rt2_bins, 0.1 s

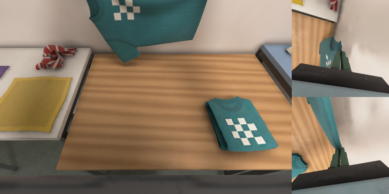R 746 -205 374, 47 1 -88, 88 0 47, 4. L 752 194 374, 46 0 -89, 89 -1 46, 5. Base. Head 0 54. Camera 182 0 513, 59 0 -81, 0 -100 0

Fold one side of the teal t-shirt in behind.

0 128 128 128 128 127 128 240 128 128 128 128 128 128 239 128 128 128 128 128
